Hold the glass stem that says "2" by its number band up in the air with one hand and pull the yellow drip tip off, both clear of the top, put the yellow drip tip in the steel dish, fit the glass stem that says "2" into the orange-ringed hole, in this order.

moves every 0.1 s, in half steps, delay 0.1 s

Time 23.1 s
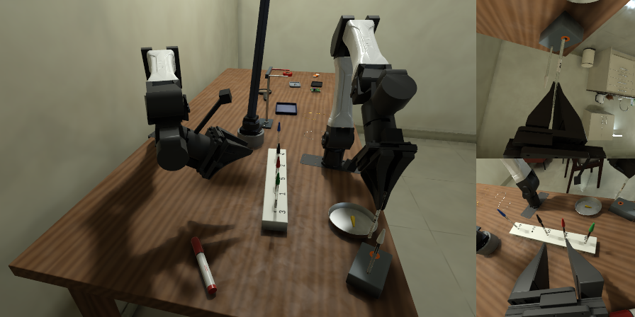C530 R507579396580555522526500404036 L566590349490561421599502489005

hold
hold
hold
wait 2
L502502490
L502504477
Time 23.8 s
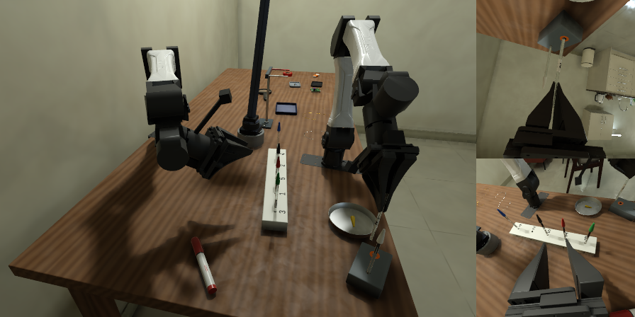C530 R507579396580555522526500404036 L566590349490561421599502489005

L502506468
L500504466
L501506475498502499500
L501510486
L503508493498500499500
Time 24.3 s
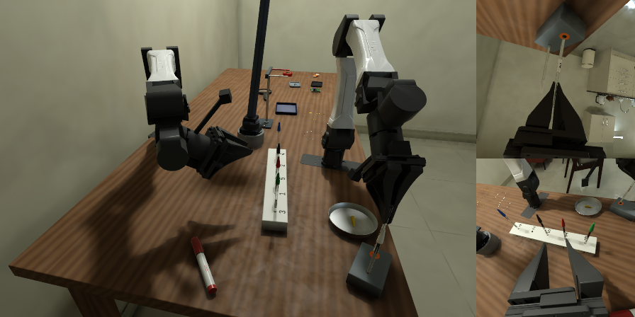C530 R507579396580555522526500404036 L566593343490561421599501488005

L501506496
hold
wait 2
L502508501
L502510501
L503512499
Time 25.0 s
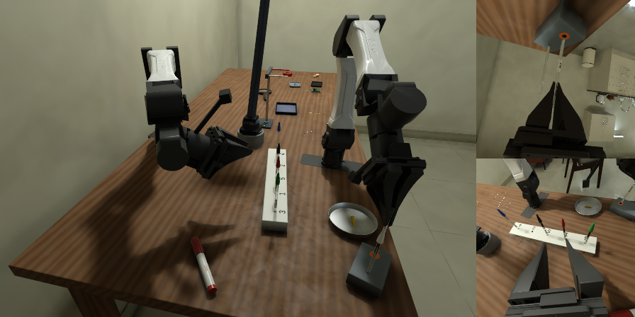C530 R507579396580555522526500404036 L566594343490560421599501488005

L503514499501500498500
L501518503503500499500
L502522505504500500500
L503530508
L501538509
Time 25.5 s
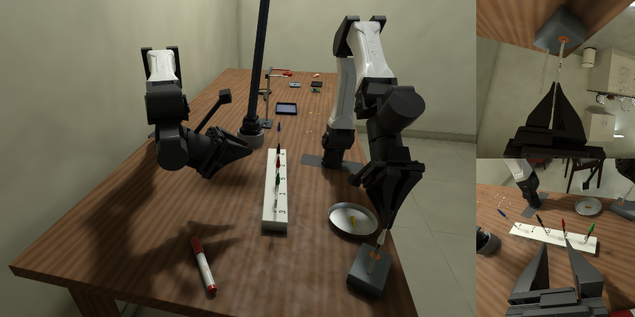C530 R507579396580555522526500404036 L566595342490560421599501488005

L500546511
L503544510
L503530508
L501522509
L503520510505500498500
